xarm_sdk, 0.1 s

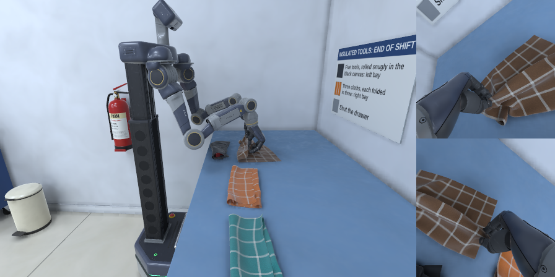R 472 -93 886, -40 10 -91, 92 0 -40, 0, tips 17 40 124, 22 52 126, 4 48 126, -13 47 122, -27 49 109. L 475 146 886, -14 -7 -99, -99 -8 14, 1, tips 15 -38 126, 21 -53 126, 4 -53 127, -13 -47 121, -27 -49 109. Base. Camera 389 -1168 1282, -12 95 -30, 99 11 -4
right.set_servo_cartesian([472.1, -92.7, 886.5, -156.2, -5.5, 87.7])
right.set_gripper_position(0)
right.move_thumb(16.7, 39.9, 124.3)
right.move_index(21.6, 52.1, 126.1)
right.move_middle(4.5, 48.0, 125.8)
right.move_ring(-12.8, 47.0, 121.9)
right.move_little(-27.4, 48.7, 108.9)
left.set_servo_cartesian([475.0, 145.6, 885.6, 171.7, -3.6, -85.1])
left.set_gripper_position(4)
left.move_thumb(14.6, -37.6, 125.7)
left.move_index(21.5, -53.0, 126.4)
left.move_middle(3.9, -53.3, 126.6)
left.move_ring(-13.0, -46.9, 121.2)
left.move_little(-27.4, -48.7, 109.3)
base.move(0.0, 0.0, 0.0)

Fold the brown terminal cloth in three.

right.set_servo_cartesian([471.7, -94.1, 893.4, -158.8, -5.6, 87.9])
right.move_thumb(16.8, 54.4, 118.9)
right.move_index(20.1, 41.3, 121.8)
right.move_middle(4.8, 43.5, 122.7)
right.move_little(-27.5, 48.6, 108.9)
left.set_servo_cartesian([472.3, 144.8, 893.4, 170.4, -3.9, -85.0])
left.set_gripper_position(0)
left.move_thumb(16.6, -56.1, 119.6)
left.move_index(20.6, -42.3, 123.0)
left.move_middle(4.6, -47.4, 124.0)
left.move_ring(-13.0, -46.7, 121.1)
left.move_little(-27.0, -49.0, 109.2)
base.move(0.0, 0.1, 0.0)
